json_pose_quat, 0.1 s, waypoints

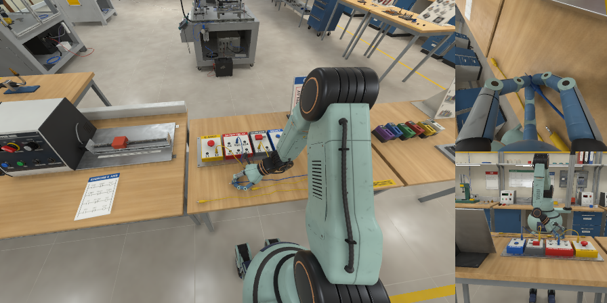R 349 118 23, 2 74 -67, 0 -67 -74, 7, tips 0 -10 142, 12 4 143, -12 4 143. Base. Camera 45 200 715, 58 -8 -81, -14 -99 0
{"arm": {"position": [0.349, 0.118, 0.023], "rotation": [0.403, -0.915, 0.005, -0.006], "gripper": 0.007, "thumb": [0.000, -0.010, 0.142], "index": [0.012, 0.004, 0.143], "middle": [-0.012, 0.004, 0.143]}, "base": [0.000, 0.000, 0.000]}

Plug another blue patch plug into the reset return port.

{"arm": {"position": [0.349, 0.118, 0.042], "rotation": [0.402, -0.916, 0.000, -0.005], "gripper": 0.000, "thumb": [0.000, -0.011, 0.143], "index": [0.003, 0.002, 0.139], "middle": [-0.003, 0.003, 0.139]}, "base": [0.000, 0.000, 0.001]}
